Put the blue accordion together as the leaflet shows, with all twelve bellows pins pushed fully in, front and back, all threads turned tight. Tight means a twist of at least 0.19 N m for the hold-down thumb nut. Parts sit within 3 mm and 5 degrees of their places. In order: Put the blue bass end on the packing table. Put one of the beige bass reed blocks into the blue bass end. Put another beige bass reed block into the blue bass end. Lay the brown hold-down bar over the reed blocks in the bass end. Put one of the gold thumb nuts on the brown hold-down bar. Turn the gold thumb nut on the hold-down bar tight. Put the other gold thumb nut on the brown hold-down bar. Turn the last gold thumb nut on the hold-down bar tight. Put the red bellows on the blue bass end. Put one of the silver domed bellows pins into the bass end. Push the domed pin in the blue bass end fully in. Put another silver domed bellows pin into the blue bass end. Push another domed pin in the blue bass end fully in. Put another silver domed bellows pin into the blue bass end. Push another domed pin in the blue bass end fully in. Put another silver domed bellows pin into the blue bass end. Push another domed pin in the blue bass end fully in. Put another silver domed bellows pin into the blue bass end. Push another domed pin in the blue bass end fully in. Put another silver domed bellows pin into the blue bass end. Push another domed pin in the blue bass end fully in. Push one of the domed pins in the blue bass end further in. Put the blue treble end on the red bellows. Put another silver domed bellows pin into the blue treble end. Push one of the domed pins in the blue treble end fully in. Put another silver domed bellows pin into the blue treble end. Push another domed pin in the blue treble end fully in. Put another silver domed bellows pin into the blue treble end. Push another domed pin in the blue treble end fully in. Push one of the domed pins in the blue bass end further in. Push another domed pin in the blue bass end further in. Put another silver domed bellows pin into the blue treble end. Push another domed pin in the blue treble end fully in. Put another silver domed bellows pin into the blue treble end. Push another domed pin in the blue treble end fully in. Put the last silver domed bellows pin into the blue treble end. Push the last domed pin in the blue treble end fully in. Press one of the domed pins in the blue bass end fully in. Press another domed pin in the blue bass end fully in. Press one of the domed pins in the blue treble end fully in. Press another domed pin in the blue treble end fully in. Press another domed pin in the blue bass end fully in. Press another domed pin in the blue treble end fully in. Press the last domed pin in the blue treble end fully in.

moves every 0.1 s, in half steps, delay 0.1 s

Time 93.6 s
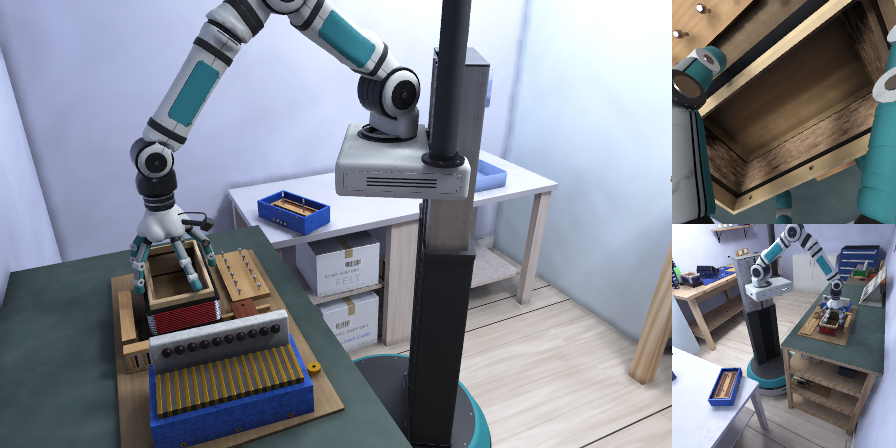C526 R408637484500600500408500461152t500416647i613463629m549568647r450568646l390465632e469501519

hold
Rt500502500m500499500r502498500l497499497
Rt500505500m497496500r504495500
Rt500508500m495494500r505493500
R503498502t500510500m494492500r506492500
Rt500508500m494491500r506491500l498499498
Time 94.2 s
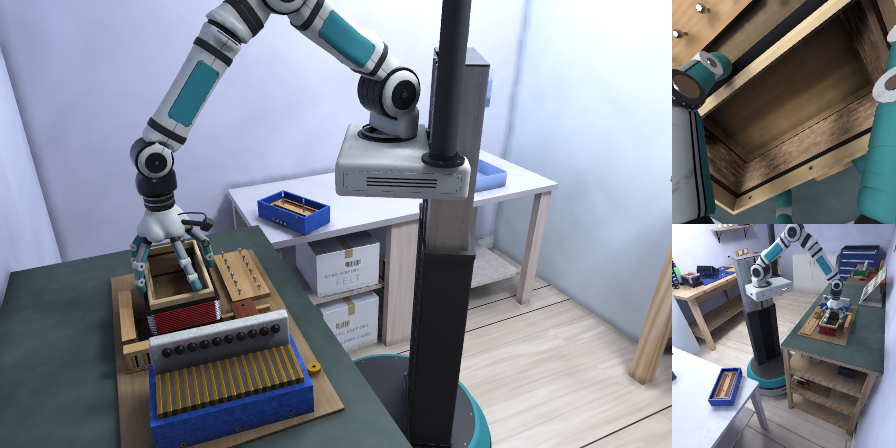C526 R408637484500600500408500461137t500424647i613463629m545563647r455562646l389464631e469501519

Rt500506500m501501500r500500501
Rt500499501i499500501m499497501r502495501
Rt500509502i497501503m494491502r507488502l501500501
Rt500518502i494502505m487481502r513479501l505501504
Rt500521501i493503506m487481501r513480501l508502506
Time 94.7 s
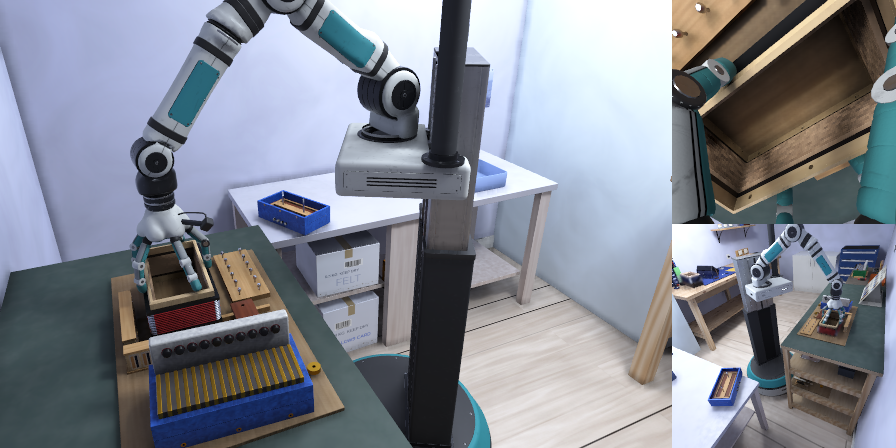C526 R408637484500600500408500461132t500426648i611464630m544561647r457560647l389464631e469501519

Rt500524500i494502505m487480500r513478500l507502506
Rt500524499i494502505m490481499r511478499l506502505
Ri494502505m492481500r509478499l506502505
Rm493480500
Ri494502505r508478499l506503505
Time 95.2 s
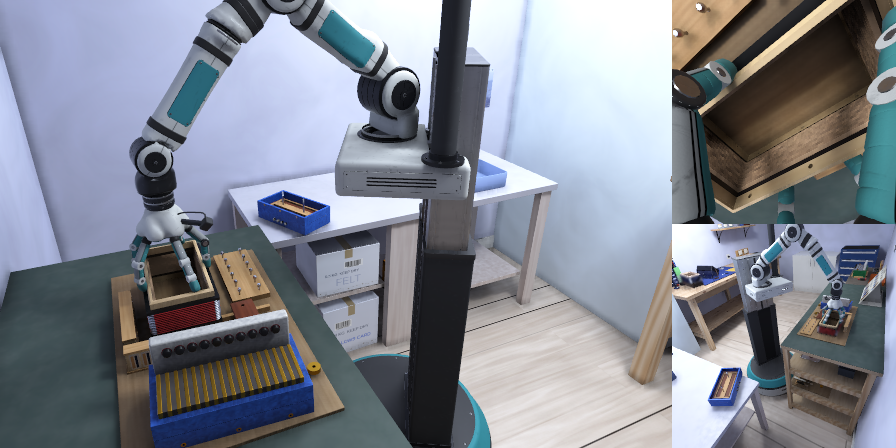C526 R407637484500600500408500461128t500426647i605465636m540559647r461559647l394465635e469501519

R505500503i495502504m494480500r507477499l506503505
R505490503
R503480507
R492474521t500524500m495480500r506478499
R483476542
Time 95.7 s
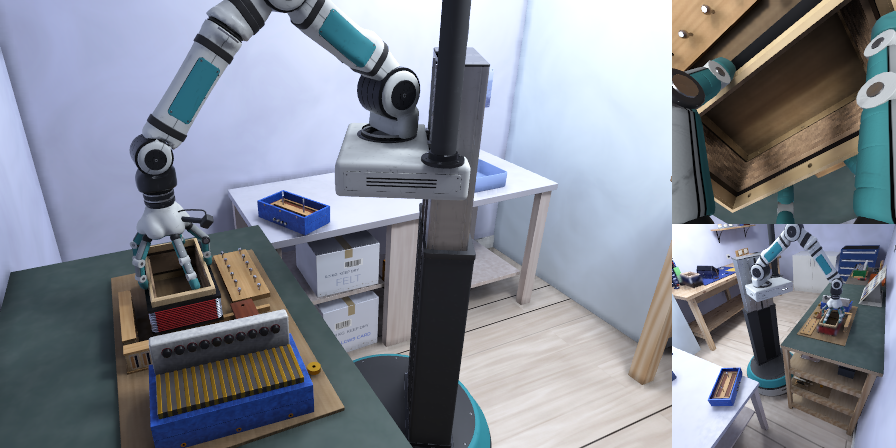C526 R407635486500600500408500461128t500425647i602466639m540558647r460558647l398466639e470499521

R476482561m495480500r504477499
R471488572
R470492577
R470496577m497480500r504477499
R473498569
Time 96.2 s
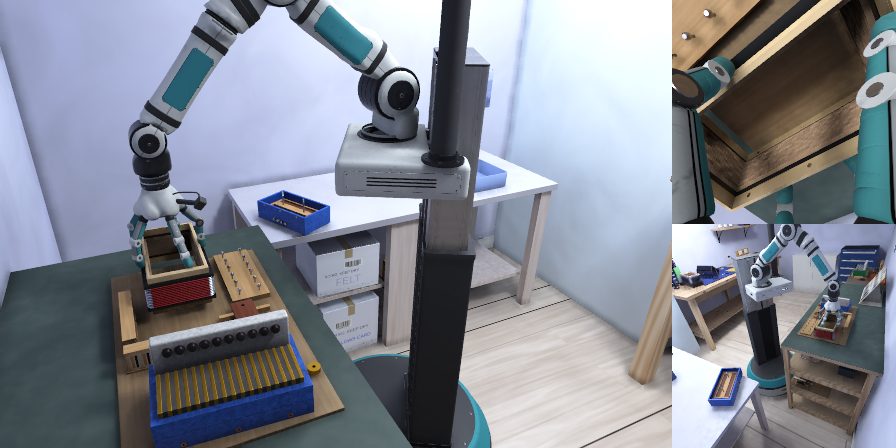C526 R400633502500600500408500461127t500425647i601466639m540558647r460557647l398466639e468498528

R478502558
R488508534m498480500r503477499
R496512512
R502508501m499480500r502477499
hold
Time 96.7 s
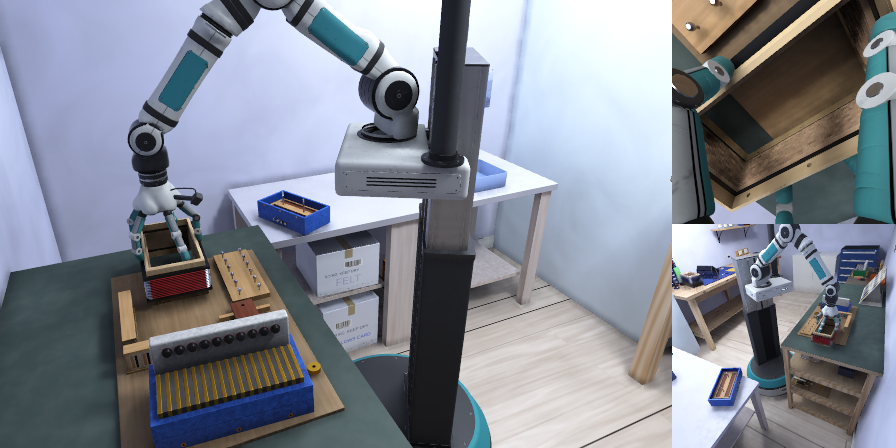C526 R396636512500600500408500461127t500424647i601466639m540557647r459557647l398466639e464499533

hold
Rm500480499r501477499
R503496502
R503500502
R502504501m501480500r500477499
R502506501
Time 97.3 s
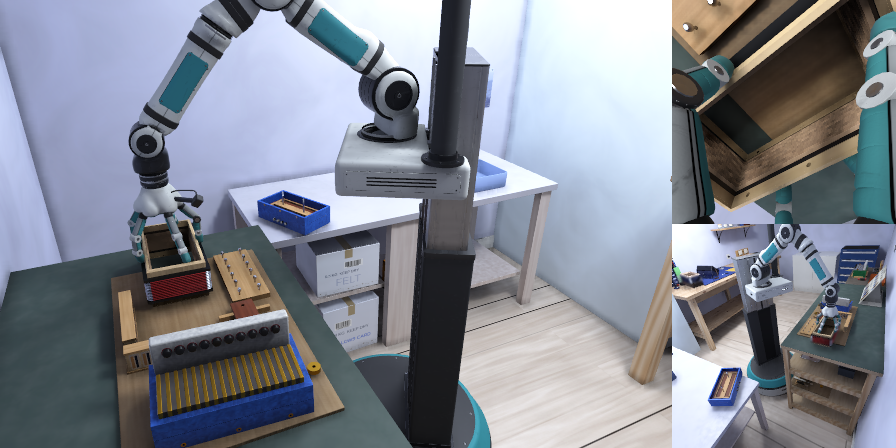C526 R396637512500600500408500461127t500423647i602466639m540557647r459556647l398466639e463500533

R502494501m502480500
R503494502
hold
Rm503481500r498477499
hold
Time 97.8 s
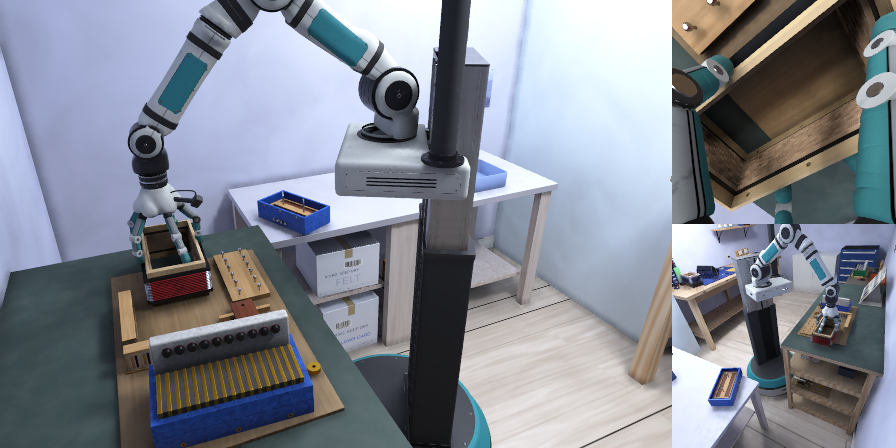C526 R396637512500600500408500461127t500423647i602466639m541556648r459556647l398466639e463500533

Rm504480499
Rt500525501i501500500m502482499r500479499l499500500
R503498502t500512501i499500500m499493500r502492500l501500500
Rt500501500i500501500m500501500r500501500l500501500
Rt500499500i500500501l500501500
Ri501499499m501500500r499500500l499500499
Rt500499500i501499499m501500500r499500500
Rt500499500i499500501m502500500r498500500l498499499
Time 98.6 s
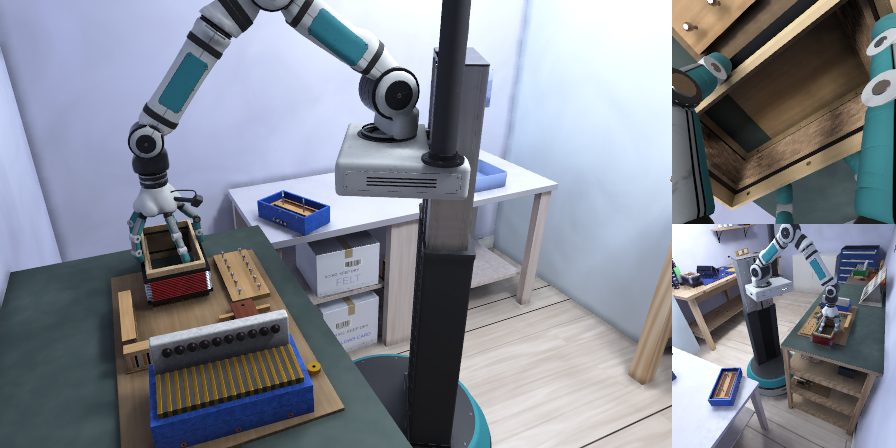C526 R396637512500600500408500461132t500421646i602466638m541559647r459558647l400468640e463500533

Rt500496499i501500499m504504500r495504500l495498496
Rt500495500i506498496m508508500r492508500l489496491
Rt500495500i508498493m509510499r491511499l492497494
Rm505506499r496507499l492498494
Ri508498493m501502499r499502499l494499495
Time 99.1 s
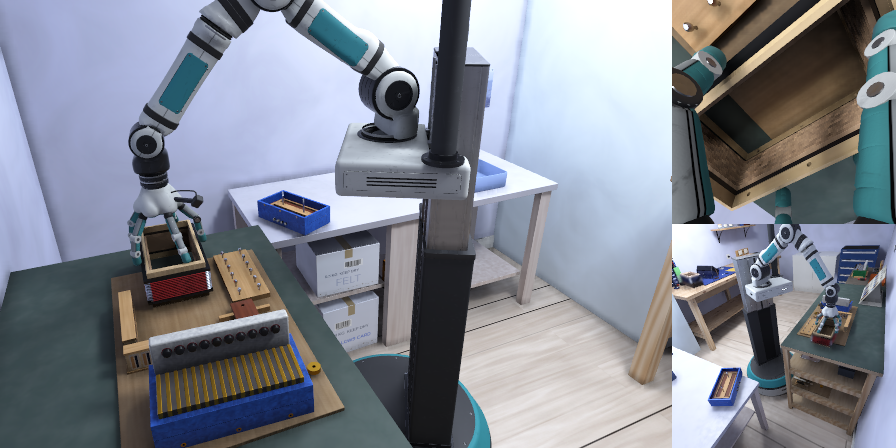C526 R396637512500600500408500461153t500415646i604466637m550568647r450568646l391464633e463500533

Rt500501500i508498493r501500500l496499496
Ri509498492
Ri509498492
R502488501i508498492
R502474501i505498495
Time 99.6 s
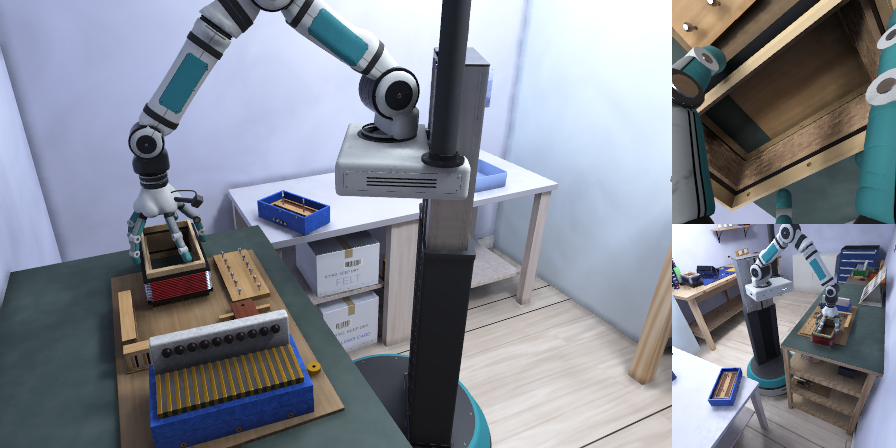C526 R396636512500600500408500461152t500416646i611464631m549568646r450568646l387463629e464500533

R502464501i503499497
R503464502
R503472502i502499498
Ri501499499
hold
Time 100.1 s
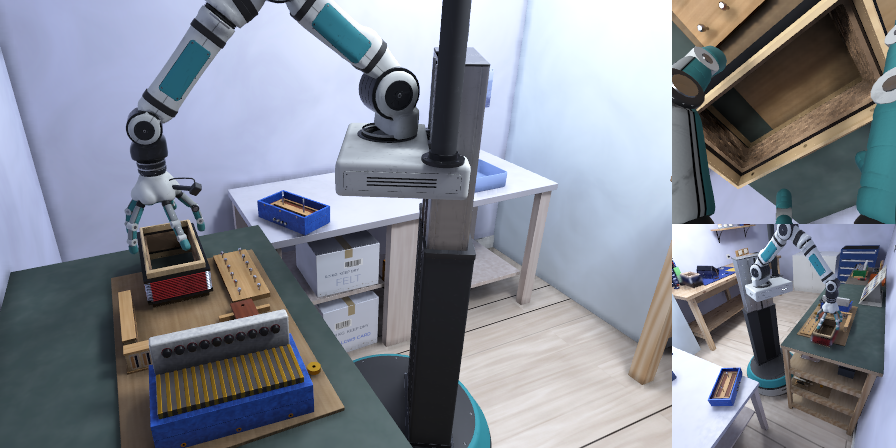C526 R396629512500600500408500461152t500416646i613464629m549568646r450568646l387463629e467496534

hold
R501496498500498500500t500501500m499499500r501499500
R502486480500488500500t500504500m497497500r503496500
R502472455500472500500t500508500m496494500r505494500
R506458419500452500500t500510500m494492500r506492500
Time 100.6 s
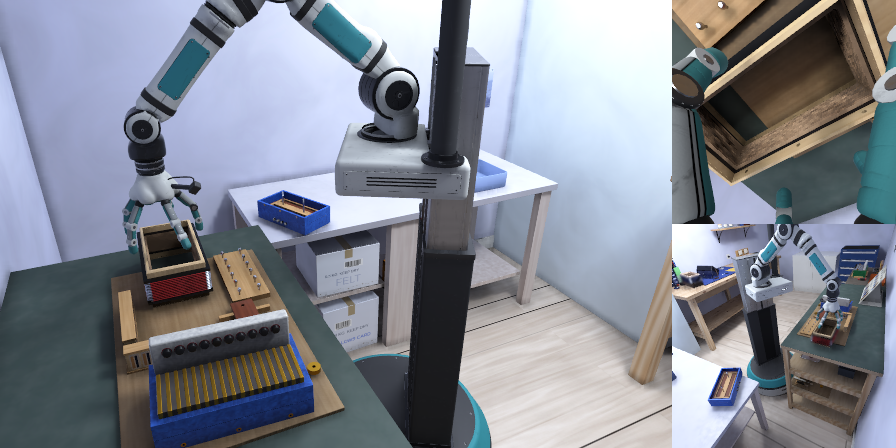C526 R396627507500600500412500452143t500420646i613463629m547565647r453565647l387463629e468496532

R513452389500434500500t500510500m494491500r506492500
R522462376500426500500t500507500m493491500r506491500
R529478373500424500500t500505500m493491500r507491500
R536500373498424499500t500505500m493491500r507490500
R544518376498424499500t500506500m493490500r507490500
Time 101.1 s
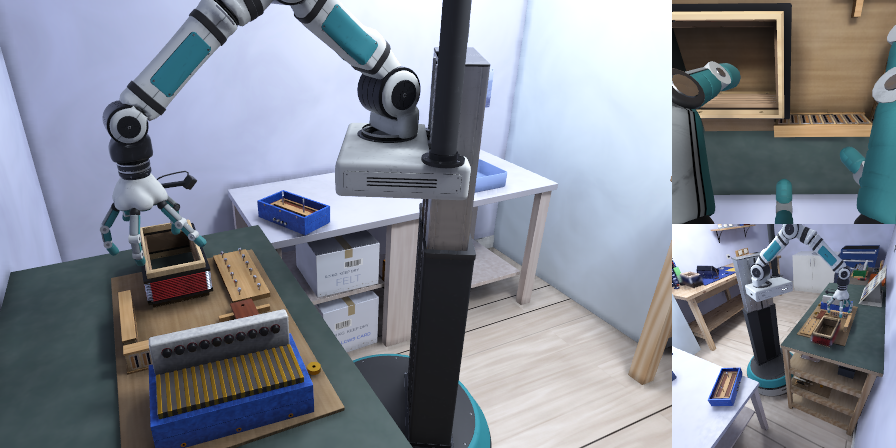C526 R400619478500600501454501411117t500431646i613463629m538553646r462553646l387463629e472497522

R550538381497426500500t500508500m493490500r507490500
R556554387497430500500t500508500m493490500r507490500
R560570398497434500500t500508500m493490500r507490500
R561576411498440499500t500508500m493490500r507490500
R551564435500454500500t500509500m493490500r507490500
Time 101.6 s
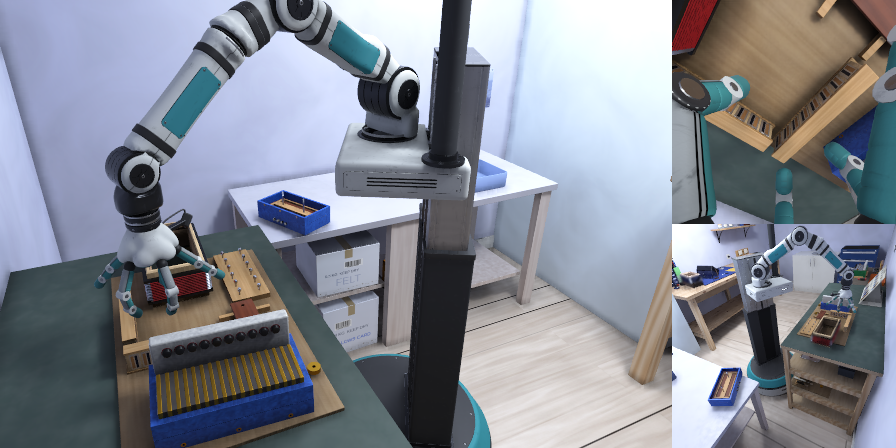C526 R415635445501600501523501403083t500443646i613463629m527537647r473537647l387463629e474510501

R536546459499470502500t500510500m493490500r507490500
R520522482497486500500t500511500m493490500r507490500
Rt500511500m496494500r506492500
Rt500511500m497496500r503496500
Rt500511500m498497500r502497500
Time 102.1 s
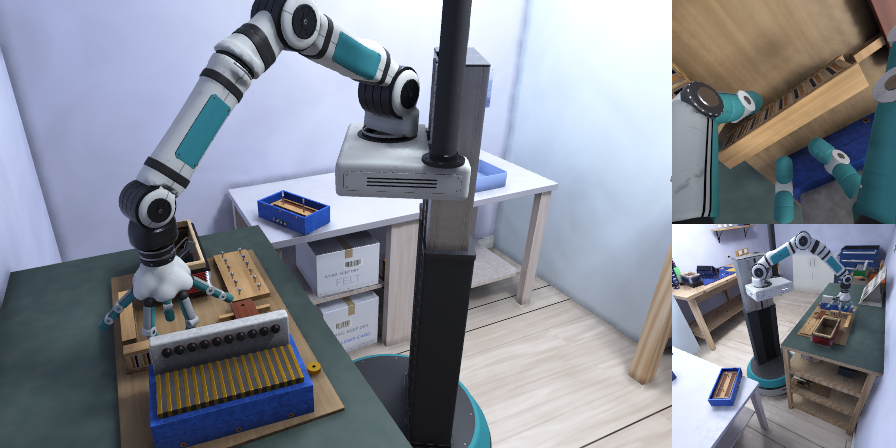C526 R420642439500600500536500407052t500460646i613463629m519526647r482525647l387463629e474515497

Rt500511500
Rt500503499i499500501m497496499r503496499l501500501
Rt500499500i500501500m500499500r501500500l500500501
Rt500502500
Rt500504499m498497499r502498499
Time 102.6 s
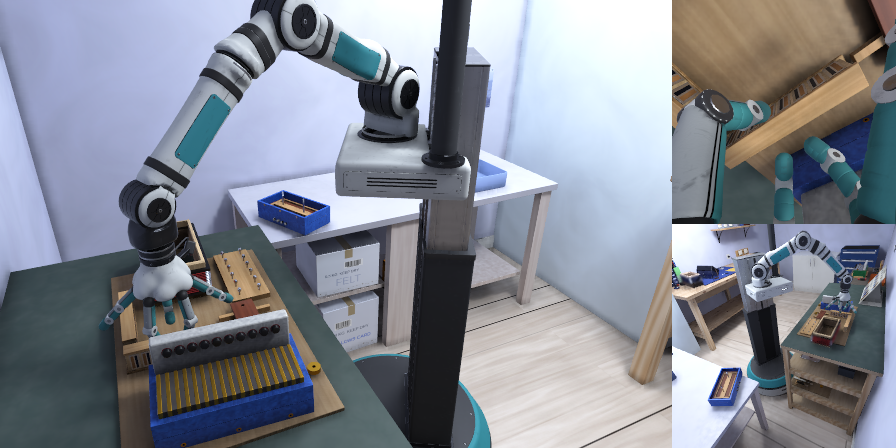C526 R420642439500600500536500407043t500467646i611464631m517523646r484523646l387463629e474515497

Rt500512496i499500501m494492496r506491496l503501503
Rt500500501i502499498m500501500r499500500l499500499
Rt500499502i504498496r497503501
R503504502i503499497r496505502
R503512502499498502500i502499498
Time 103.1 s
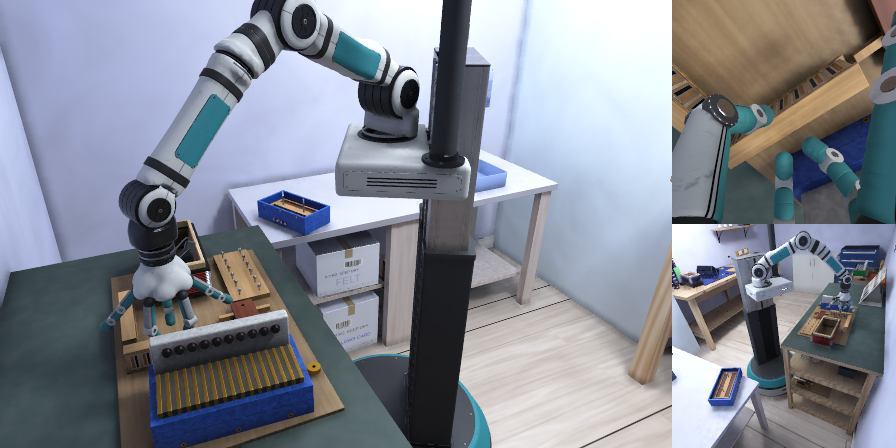C526 R420642439500600500536500407039t500471647i612464630m516522646r484522646l389464631e474515497

R503522502
R503526502
R502524501500500500500
R502516501
R502510504
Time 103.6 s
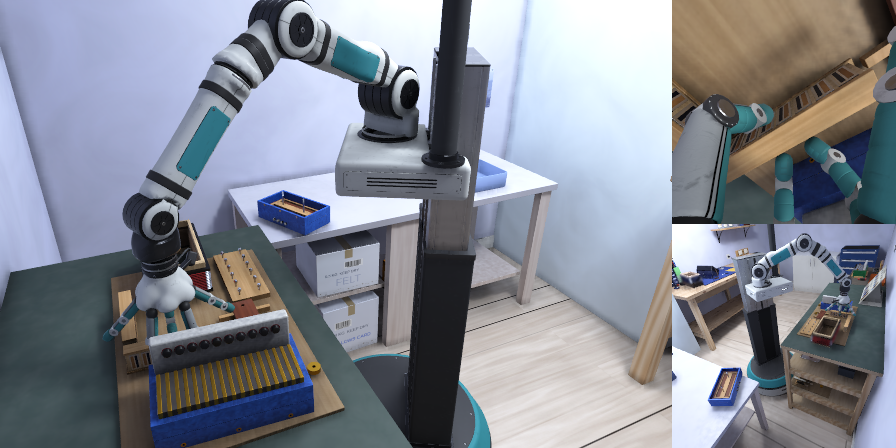C526 R420649439500600500537500407041t500471647i613463629m517523646r483523646l389464631e473518495

hold
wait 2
Rt500503499m499499500r501499500
Rt500507499m497496500r503496500
Rt500510500m495493500r505493500
Rt500511500m494491500r506491500
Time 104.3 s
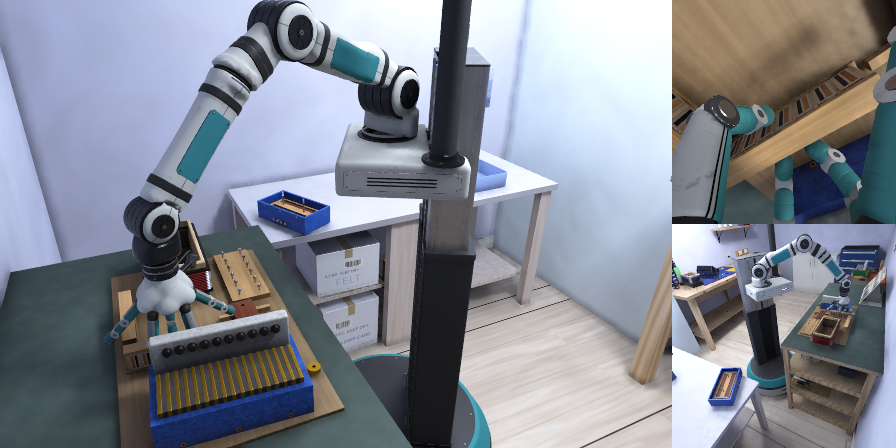C526 R420649440500600500537500407035t500475646i613463629m515521646r485521646l389464631e473519495

Rt500510500m493490500r507491500
Rt500503499i499500501m498497499r502497499
Rt500507495i497501503m496495496r504495496l501500501
Rt500513491i494502505m494491492r506490492l504501503
Rt500515491i493502506m494489493r506489493l507502505
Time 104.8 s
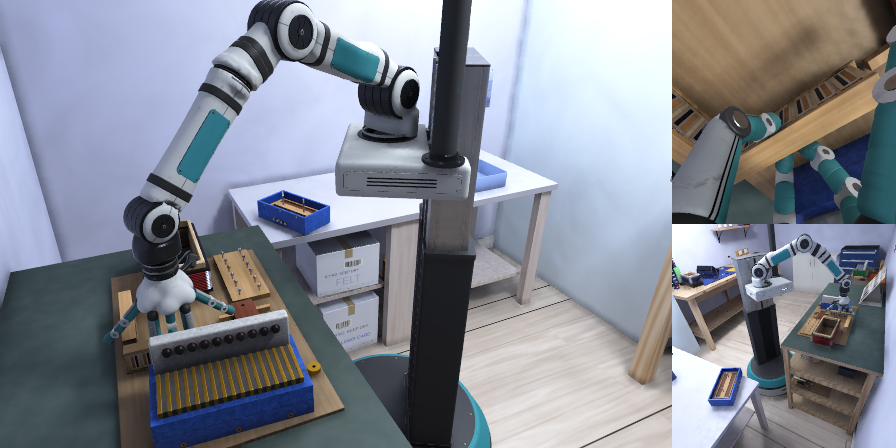C526 R420649440500600500537500407020t500482646i612464630m510515646r490515646l390464632e473519495

Rt500515492i494502505m495489494r505489494l507502505
Ri494502505m496489495l506502505
Ri494502505m497489495l506502504
Rt500515491i494502504r504489494l506502504
Ri497501502m497489494l506502504
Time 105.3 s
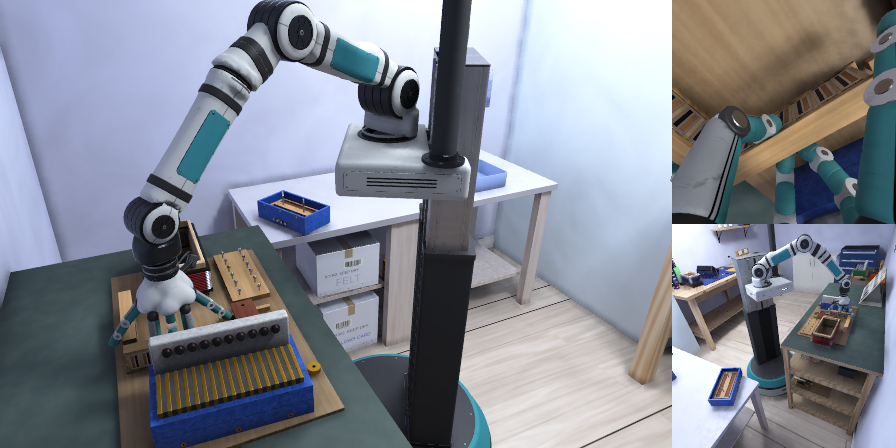C526 R420649440500600500537500407018t500483646i602467638m509515645r491515645l399467639e473519495

Ri498501501r503489494l507502504
Ri496501502
R503494502
Ri495502503m498488494r502488494l505502502
Ri495502503l505502502
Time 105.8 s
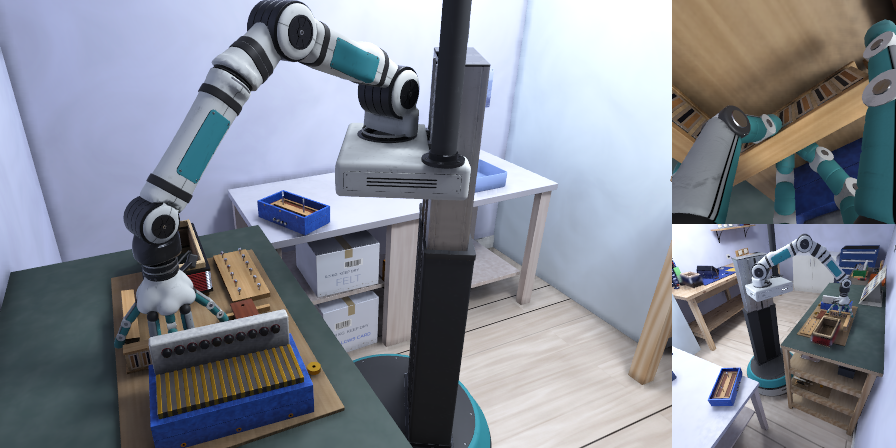C526 R420649440500600500537500407018t500483646i596469642m509514645r491514645l406469643e473518495

hold
hold
R502488501
R502476501
R502456501i499500500m499488495r501488495l501500501
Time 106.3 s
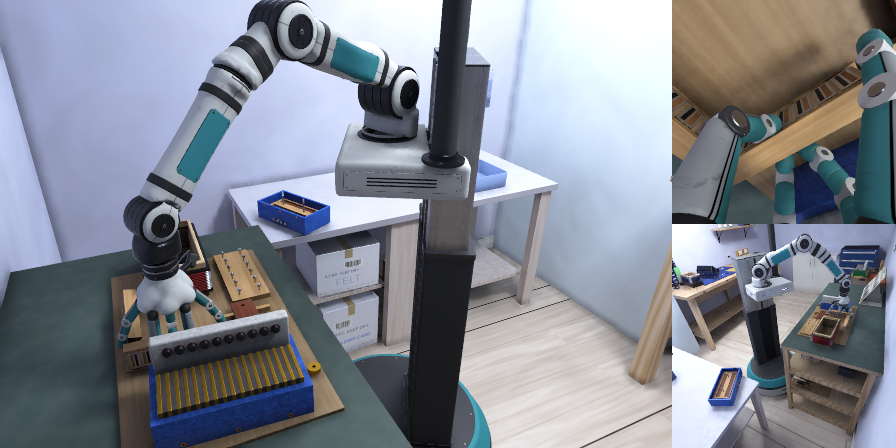C526 R420649440500600500537500407018t500483646i592470644m509514645r491514645l410471644e473518496

R502438504
R502418514500498500500
R504406530502496501500t500516491i498501501m500487494
R505396552502494504500
R508392575502492504500
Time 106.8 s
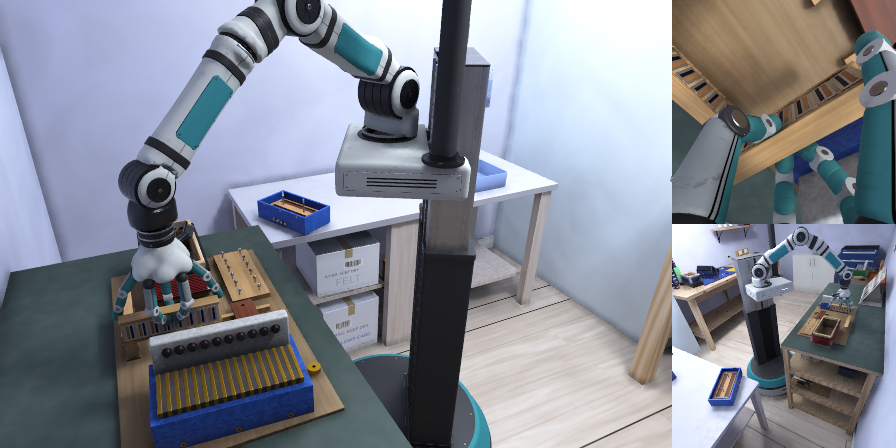C526 R420629444499600500539501408018t500483646i590471645m509514645r490514645l411471645e479502504

R508396592504492505500r500487494
R505406604504492505500
R503418613504494505500
R499430619505498506500
R495442624507500505500
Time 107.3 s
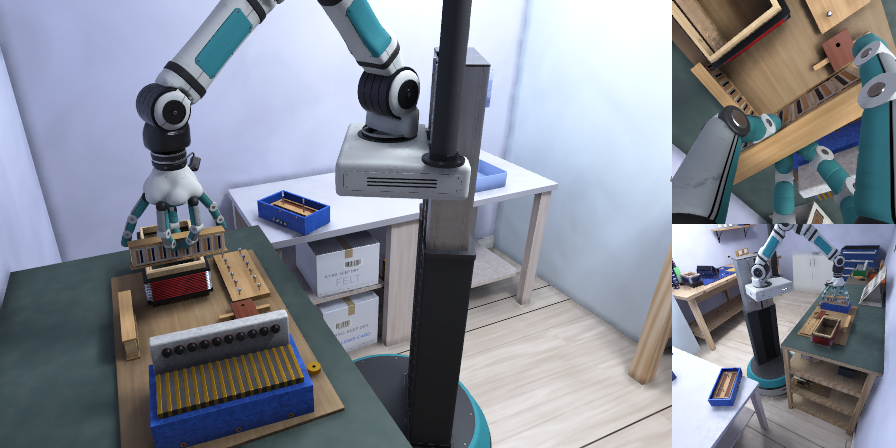C526 R421605470494600502544504410018t500482646i589471645m509514645r490514645l411471645e491482524

R492452629508502503500m501488495r499487495
R485464634506506502500
R480476635506510502500
R474486636506512502500
R471494634508514503500
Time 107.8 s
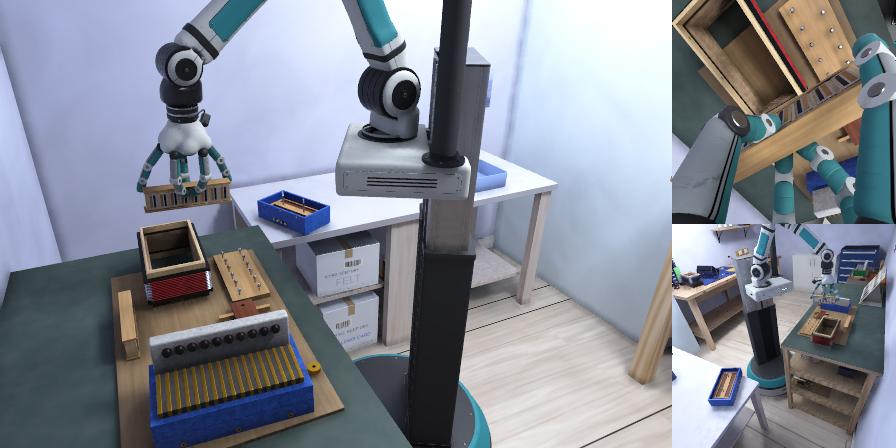C526 R418595501492599506540509409018t500482646i589471645m509514645r490513646l411471645e498476537

R468502634506516502500
R467508633506518502500
R465512635506520499500t500517490m502488495
R467516633506522499500
R468522634504522501500
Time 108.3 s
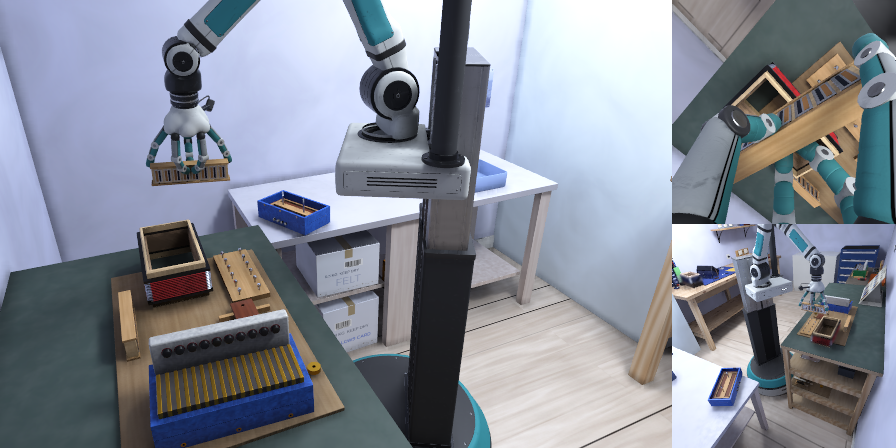C526 R410597536492599512526513404018t500482646i589471645m509514645r490513646l411471645e496475546

R473526635504522501500
R478530634503522500500
R481534634503522500500
R485536634503522500500m503488496r498487495
R491540633504524498500
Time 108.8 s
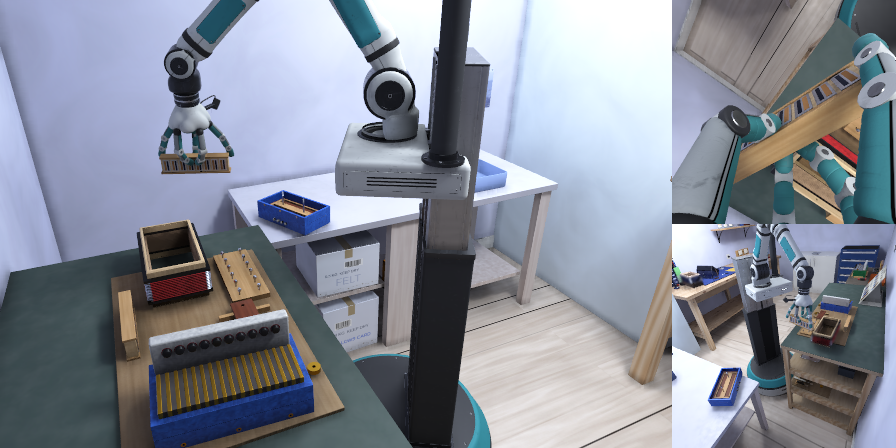C526 R403605575497599515504515401018t500482646i589471645m510514645r490513646l411471645e484481559

R498544634503524500500
R504546633503522500500
R511548630503522500500
R516552629501522498500
R524554628501522498500
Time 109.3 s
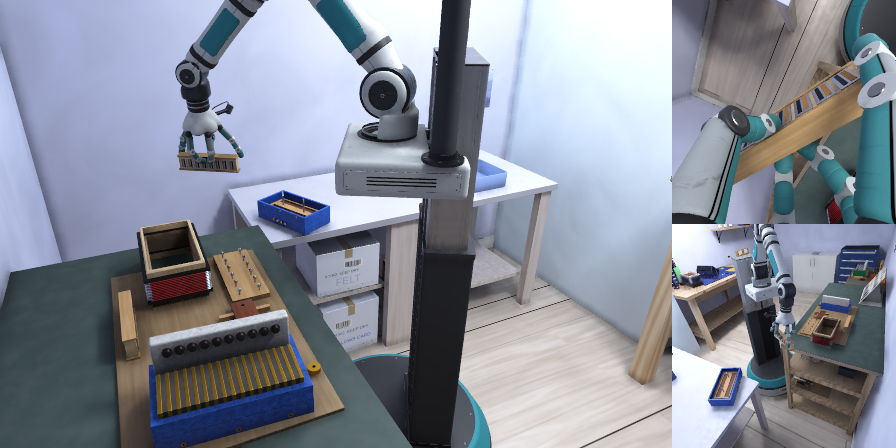C526 R404616606501599516486516402018t500482646i589471645m510514646r490513646l411471645e476488571

R531556625501522498500
R536558622502522501500
R541562618502522501500
R549564614501522498500m504488495r497487495
R556564611501522498500
